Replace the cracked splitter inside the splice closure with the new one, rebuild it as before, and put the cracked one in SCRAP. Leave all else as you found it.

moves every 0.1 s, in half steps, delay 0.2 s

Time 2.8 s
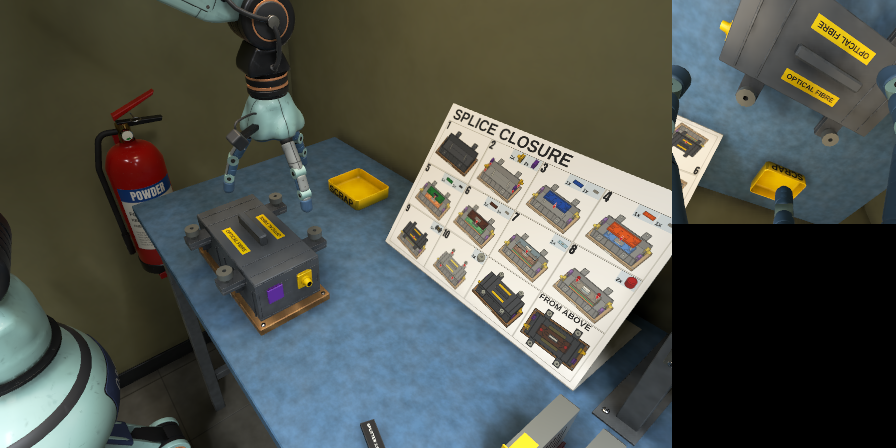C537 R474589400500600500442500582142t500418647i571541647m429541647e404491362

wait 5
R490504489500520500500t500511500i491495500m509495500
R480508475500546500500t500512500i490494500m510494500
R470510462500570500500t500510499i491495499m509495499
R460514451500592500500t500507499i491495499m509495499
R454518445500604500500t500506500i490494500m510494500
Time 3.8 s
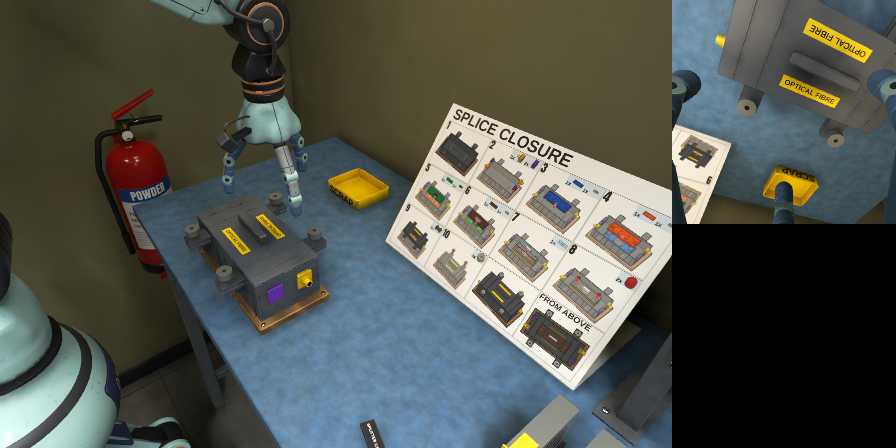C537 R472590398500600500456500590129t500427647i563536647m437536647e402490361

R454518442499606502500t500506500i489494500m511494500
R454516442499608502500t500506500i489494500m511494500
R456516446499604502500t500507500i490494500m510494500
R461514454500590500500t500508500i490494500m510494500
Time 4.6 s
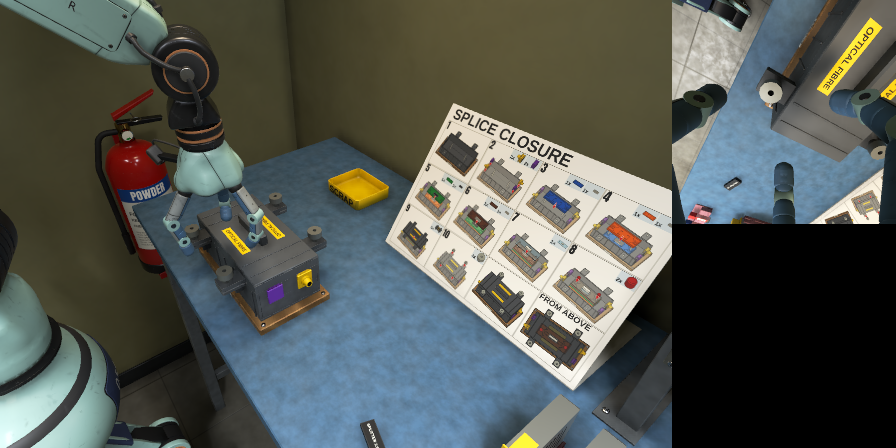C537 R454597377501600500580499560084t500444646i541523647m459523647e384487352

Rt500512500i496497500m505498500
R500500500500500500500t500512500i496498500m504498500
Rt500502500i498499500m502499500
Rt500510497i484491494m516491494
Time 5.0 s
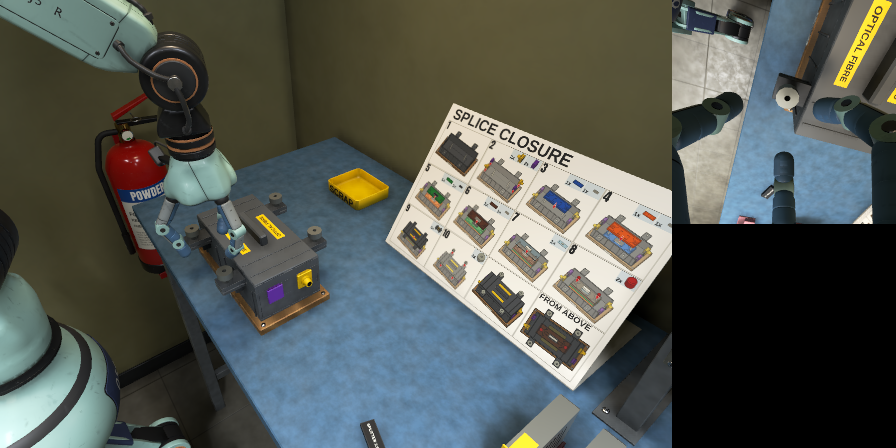C537 R451598373500600500592500539056t500459647i529517647m471517647e383487351

Rt500502500i499500500m500499500
Rt500504501i503502501
R499500502500506500500t500500501
R499502502500526500500t500502500m497502501
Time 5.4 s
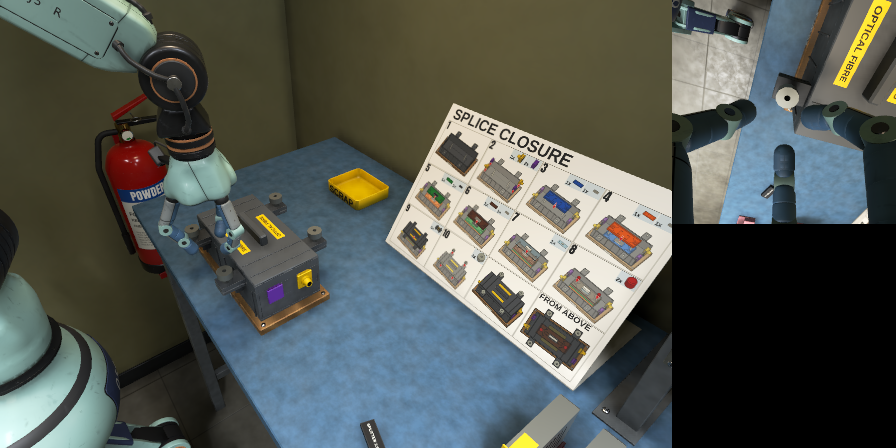C537 R451598373500600500592500539036t500468645i520512644m480512644e382487351

R500506500500548500500t500501500
R502508501500574500500
R502510501500596500500
R502510501500604500500
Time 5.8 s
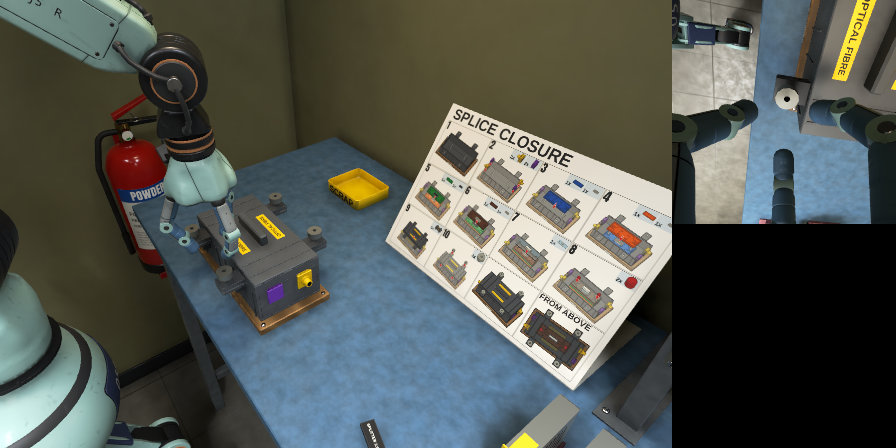C537 R451598373500600500596500526045t500469646i526515646m473515647e383487351

R502510501499608502500
R502512501499610502500
R502512501498610499500
R500510500498608499500
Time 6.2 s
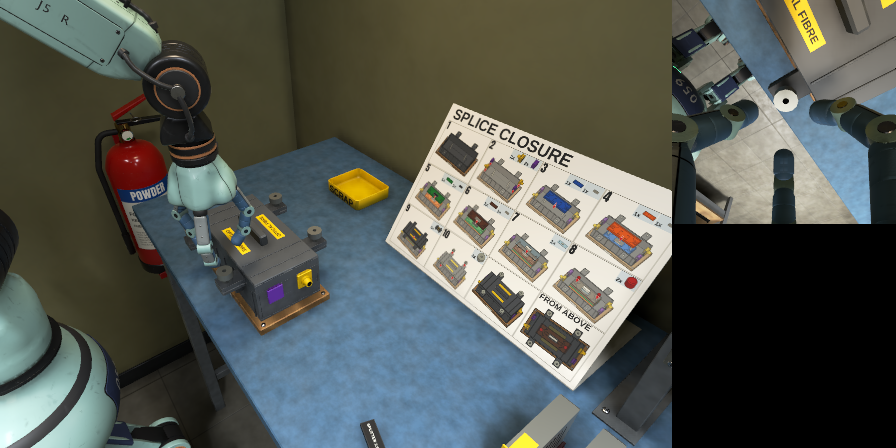C537 R452600374500600500590500456045t500469647i527516646m473515647e385487352

R500510500500612500500
R502512501500612500500
R502512501500610500500
R502510501500608500500
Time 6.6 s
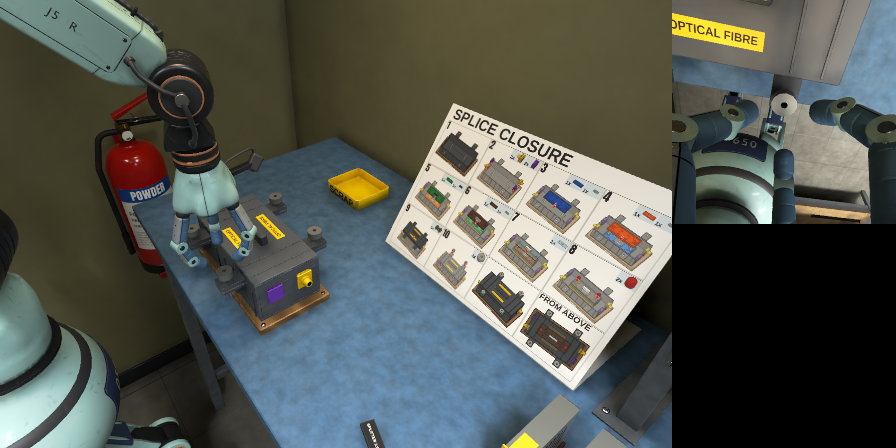C537 R452603374500600500518500402045t500469647i527516646m473515647e387487353

R500510500500602500500
R500510500498592499500
R500508500498574499500
R502504501500552500500
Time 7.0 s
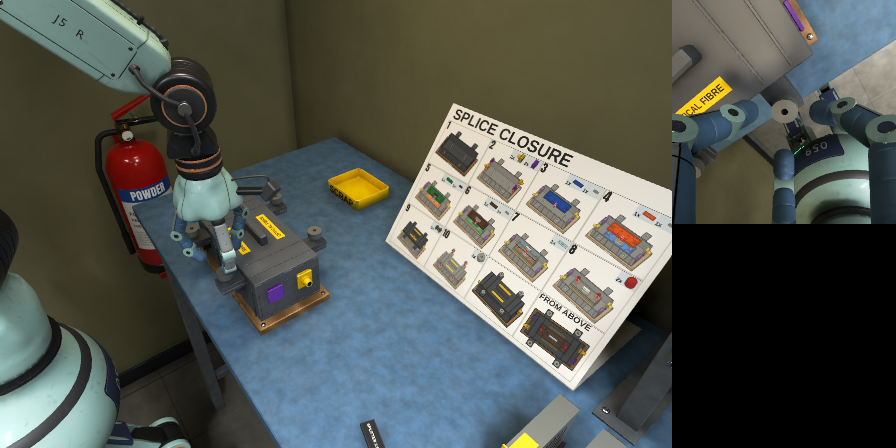C537 R452606374500600501441500420045t500469647i527516646m473515647e388487353

R502502501500532500500
R500502500500516500500
hold
hold
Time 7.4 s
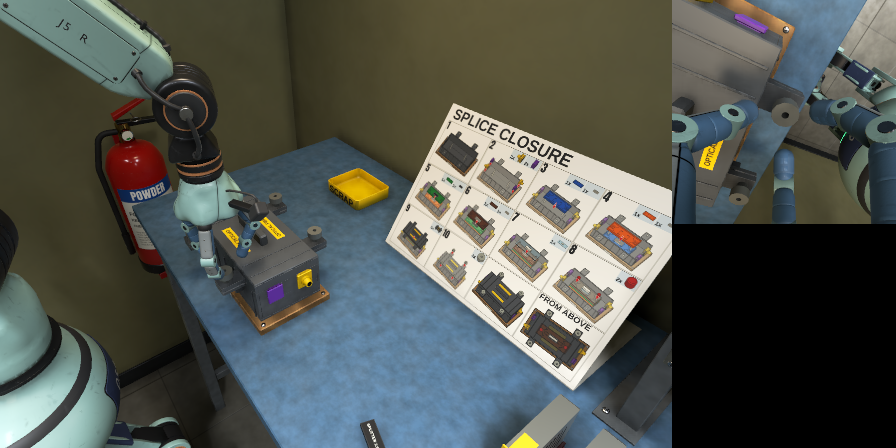C537 R452607374500600500414500449045t500469647i527516646m473515647e389487354

hold
R500502500
R500508500
R500512500
R500512500
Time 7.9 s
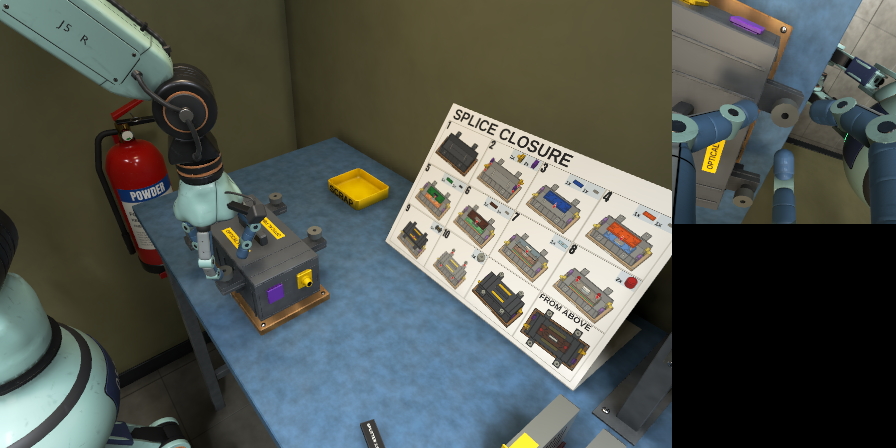C537 R452607374500600500412500453045t500469647i527516646m473515647e390488354

R500510500
R498510499
R498512499
R500512500
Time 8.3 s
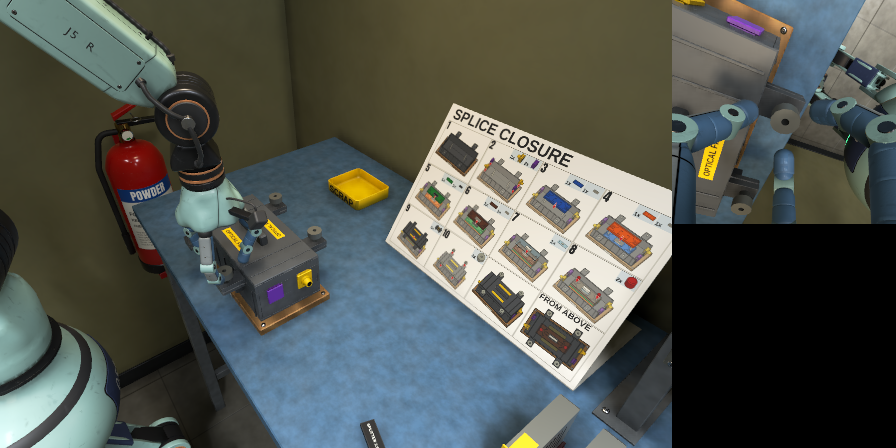C537 R452610374500600500412500453045t500469647i527516646m473515647e391488355

R500512500
R500512500
R500510500
R500500500
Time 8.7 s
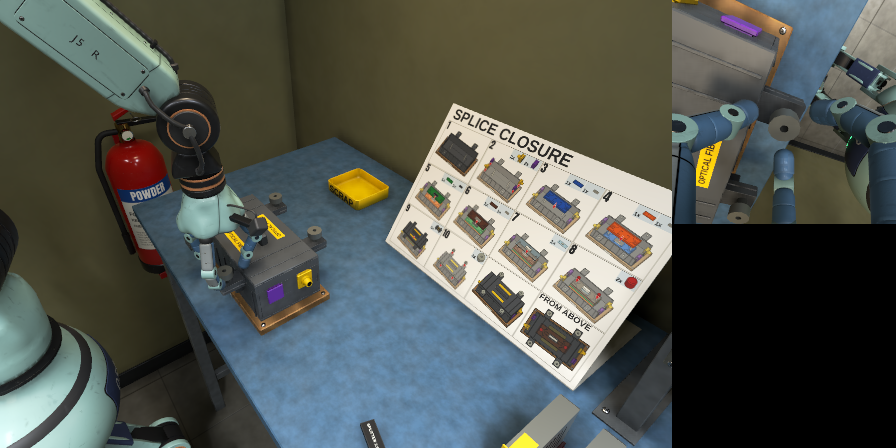C537 R452613374500600500412500453045t500469646i527516646m473515647e393488355

hold
R500500500
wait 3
R500502500t500505500i496498500m504498500
R500504500
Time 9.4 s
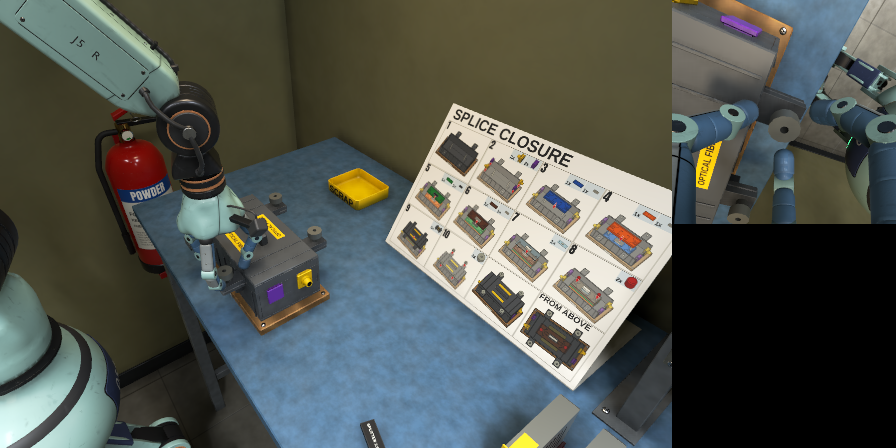C537 R452613374500600500412500453045t500469646i527516646m473515647e394488355

Rt500505500i496497500m505498500
Rt500505500i496497500m504497500
Rt500505500i496497500m504497500
Rt500505500i496498500m504497500
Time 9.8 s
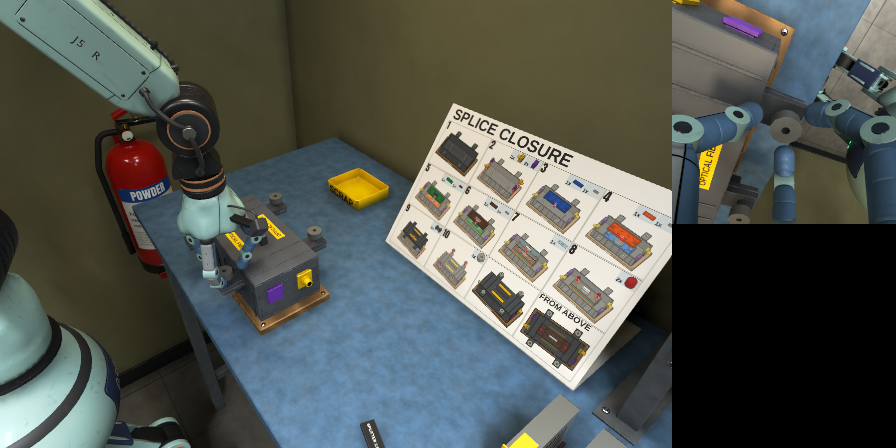C537 R452613374501600500412501453038t500473647i523514646m477513647e394488355

Rt500505500i496498500m505498500
Rt500505500i496498500m505498500
Rt500505500i496498500m505497500
R500500500499492502500t500505500i496498500m501500500
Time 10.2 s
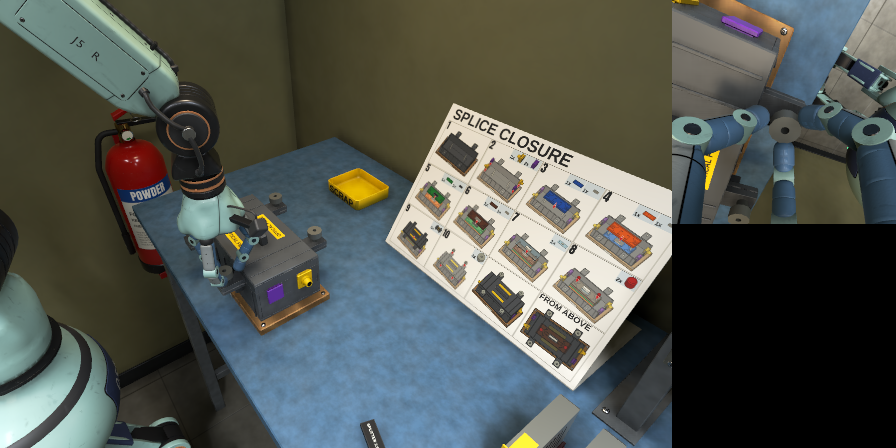C537 R452613374501600500412501453026t500478647i519511647m482510647e394488355

R500500500500454500500t500503499i496498498m504497498
R500502500500412500500t500506496i491495495m510494494
R498500499500394500500t500510494i487492492m516492491
R501500498500388500500t500508496i491492495m515497494
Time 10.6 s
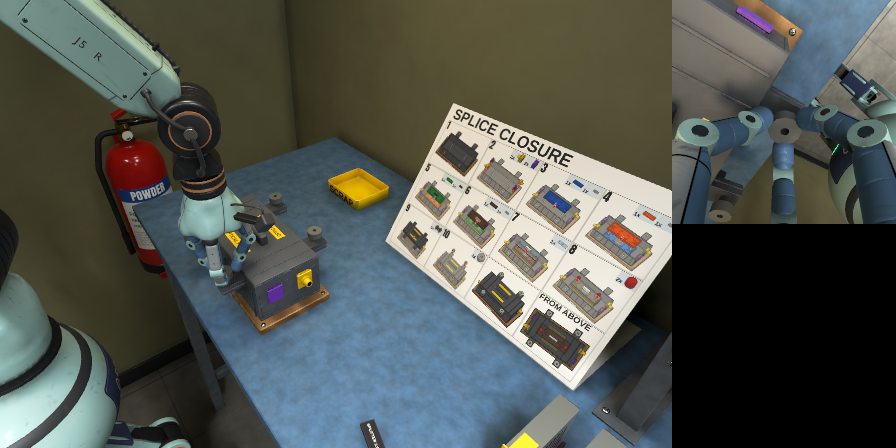C537 R452613374500600500425500433021t500482647i515510647m483508647e394488355

R501498498502388501500t500507497i493492495m513500495
R501498498502390501500t500508497i492491495m514500495
R503498499501390498500t500509496i490491494m515498494
R503498499501388498500t500510495i488491493m515497493
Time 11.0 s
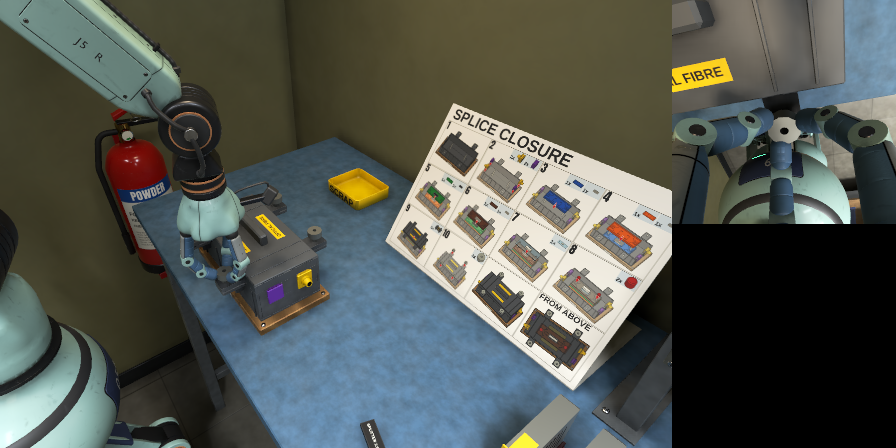C537 R452613374499600500490500401019t500482646i515510646m484506646e394488356

R503498499500390500500m515498493
R503498499500392500500
R502498501503390499500t500510496i488491493
R502498501503390499500
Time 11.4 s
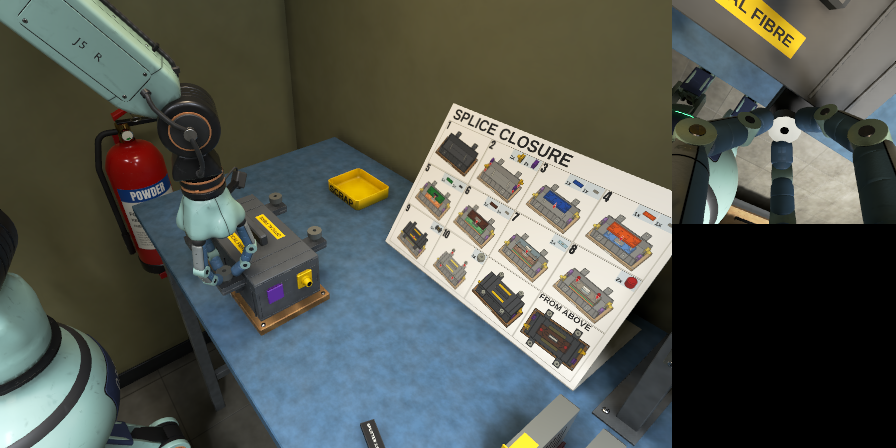C537 R452613374500600499574500433019t500482646i516509646m485507646e394488356

R502498501500388500500
R502498501500388500500
R502498501500390500500
R502498501500390500500
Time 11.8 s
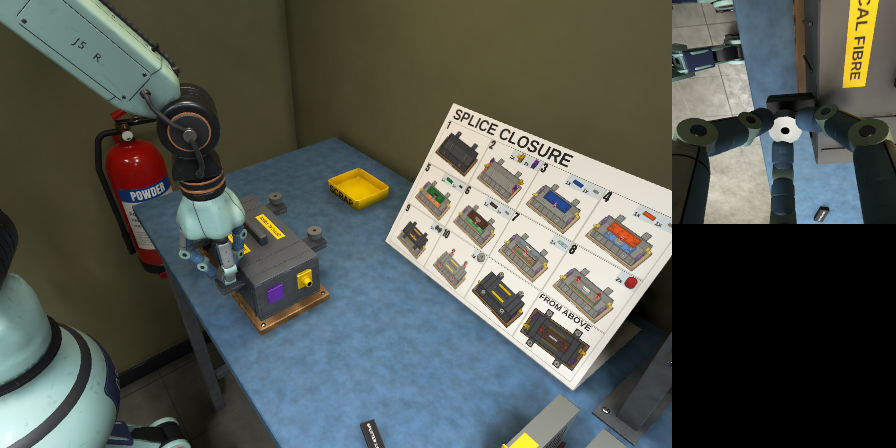C537 R452613374500600500600500501019t500483646i516509646m485507646e394488355

R501498503500390500500i488490493m515498494
R501498503502390501500
R499498502503390499500
R499498502501390498500
